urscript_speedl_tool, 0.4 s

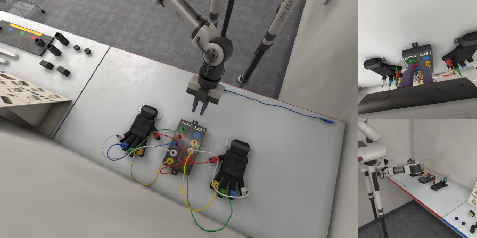R 30 567 205, -21 88 -42, 90 1 -43, 20. Base. Camera 1534, -7 95 29, 100 7 0

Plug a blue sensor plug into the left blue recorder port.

speedl(in_tool([0.065, 0.038, -0.037, -0.22, 0.42, -0.51]), a=5)
rq_move(208)
set_base([0.000, 0.000, 0.000])
